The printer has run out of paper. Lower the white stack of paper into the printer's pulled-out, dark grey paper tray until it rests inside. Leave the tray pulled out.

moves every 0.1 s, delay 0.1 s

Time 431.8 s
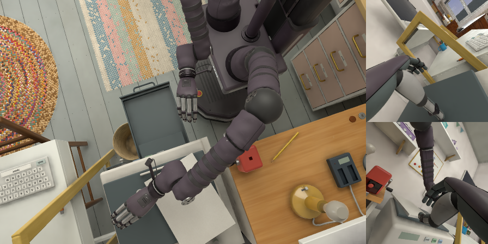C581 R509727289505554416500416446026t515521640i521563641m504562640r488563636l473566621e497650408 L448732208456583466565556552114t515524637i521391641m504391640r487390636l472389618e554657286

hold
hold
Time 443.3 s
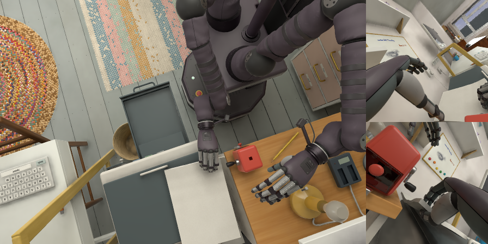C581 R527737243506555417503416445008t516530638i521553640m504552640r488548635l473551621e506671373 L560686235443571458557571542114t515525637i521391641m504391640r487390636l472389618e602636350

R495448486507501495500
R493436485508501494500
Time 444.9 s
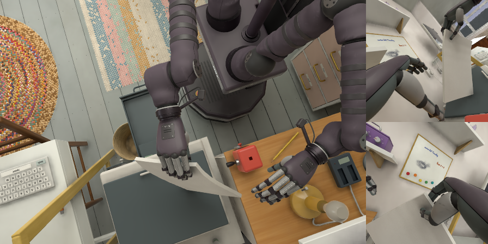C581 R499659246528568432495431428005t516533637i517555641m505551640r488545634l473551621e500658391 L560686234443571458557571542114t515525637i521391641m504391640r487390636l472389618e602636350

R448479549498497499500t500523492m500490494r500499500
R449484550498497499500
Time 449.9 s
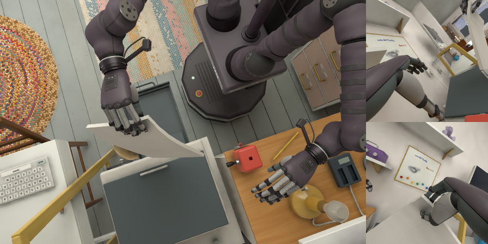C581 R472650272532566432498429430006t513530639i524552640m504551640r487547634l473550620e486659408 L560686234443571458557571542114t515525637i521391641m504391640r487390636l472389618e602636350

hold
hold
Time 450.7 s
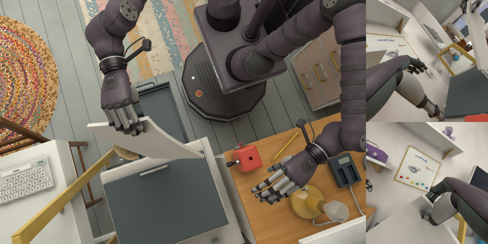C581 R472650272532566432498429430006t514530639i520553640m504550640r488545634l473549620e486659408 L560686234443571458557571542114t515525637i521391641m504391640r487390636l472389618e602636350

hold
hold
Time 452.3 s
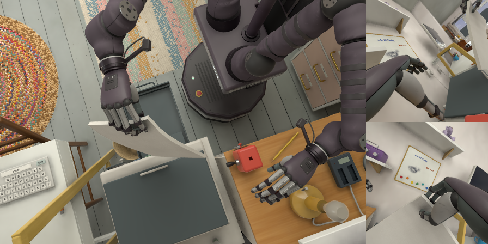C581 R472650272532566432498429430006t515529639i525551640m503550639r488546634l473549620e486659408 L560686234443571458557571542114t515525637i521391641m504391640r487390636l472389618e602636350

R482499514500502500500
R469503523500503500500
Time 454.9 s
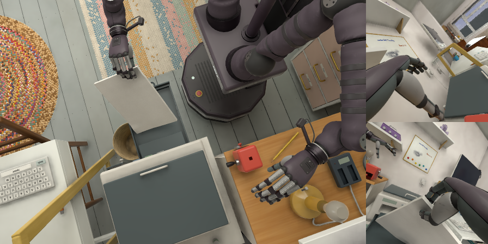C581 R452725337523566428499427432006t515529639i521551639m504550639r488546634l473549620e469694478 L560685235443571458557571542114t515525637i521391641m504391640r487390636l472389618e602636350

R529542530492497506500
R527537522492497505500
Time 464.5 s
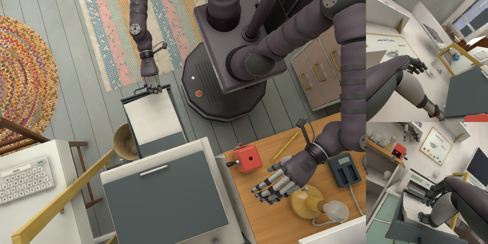C581 R470772336522570432507429430021t515524639i521560641m504560641r487561636l473564621e464718476 L560686235443571458557571542114t515525637i521391641m504391640r487390636l472389618e602636350

R497458514504496505500
R497466511503497504500
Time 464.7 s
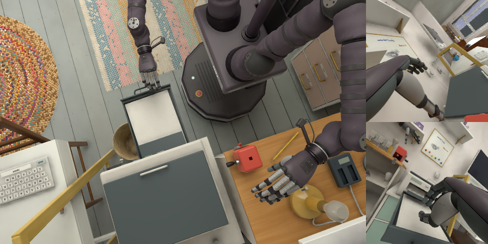C581 R469766338522571434510431429020t515525639i521560641m504560641r487561636l473564621e464714477 L560686235443571458557571542114t515525637i521391641m504391640r487390636l472389618e602636350

R499478507
R500489504501499501500
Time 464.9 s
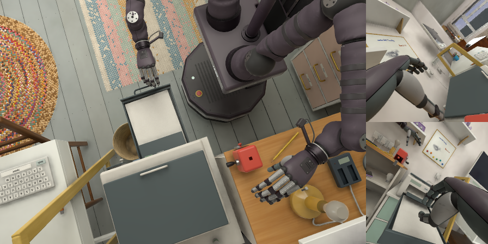C581 R468759340521574436514433427021t515524639i521560641m504560641r487561636l473564621e466704478 L560686235443571458557571542114t515525637i521391641m504391640r487390636l472389618e602636350

hold
hold
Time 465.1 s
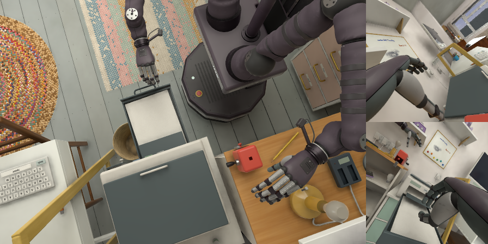C581 R468758341521574436514433427021t515524639i521560641m504560641r487561636l473564621e467703478 L560686235443571458557571542114t515525637i521391641m504391640r487390636l472389618e602636350

hold
hold
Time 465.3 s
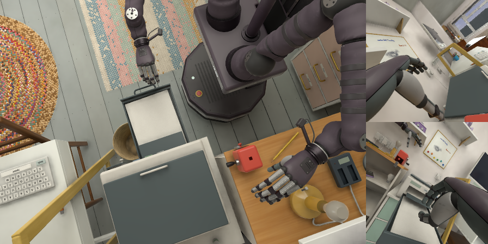C581 R468758341521574436514433427021t515524639i521560641m504560641r487561636l473564621e467703478 L560686235443571458557571542114t515525637i521391641m504391640r487390636l472389618e602636350

hold
R500499501
R499499501
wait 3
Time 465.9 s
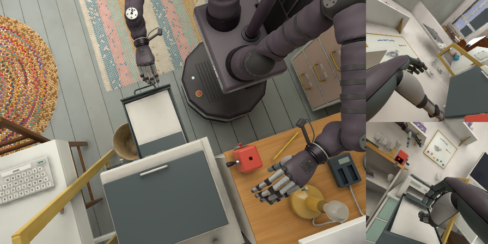C581 R468757341521574436514433427021t515524639i521560641m504560641r487561636l473564621e467703478 L560686235443571458557571542114t515525637i521391641m504391640r487390636l472389618e602636350

hold
hold
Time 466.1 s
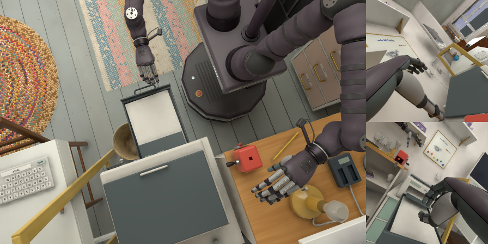C581 R468757341521574436514433427021t515524639i521560641m504560641r487561636l473564621e467703478 L560686235443571458557571542114t515525637i521391641m504391640r487390636l472389618e602636350

hold
hold
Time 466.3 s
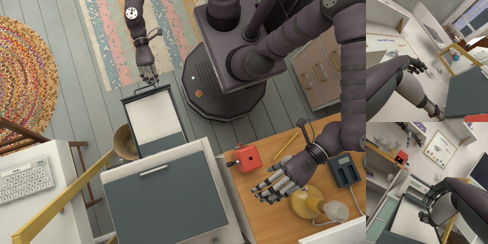C581 R468757341521574436514433427021t515524639i521560641m504560641r487561636l473564621e467703478 L560686235443571458557571542114t515525637i521391641m504391640r487390636l472389618e602636350

hold
hold
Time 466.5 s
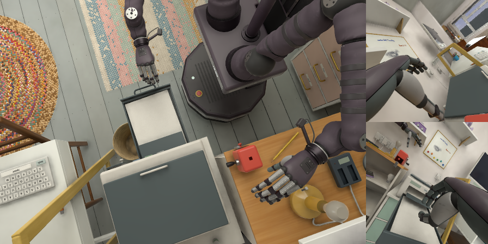C581 R468757341521574436514433427021t515524639i521560641m504560641r487561636l473564621e467703478 L560686235443571458557571542114t515525637i521391641m504391640r487390636l472389618e602636350

hold
hold
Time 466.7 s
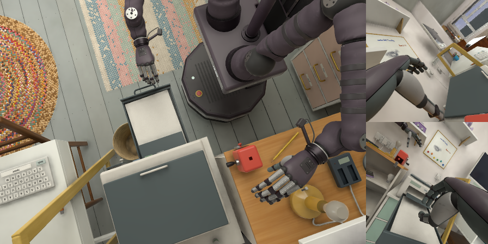C581 R468757341521574436514433427021t515524639i521560641m504560641r487561636l473564621e467703478 L560686235443571458557571542114t515525637i521391641m504391640r487390636l472389618e602636350

done
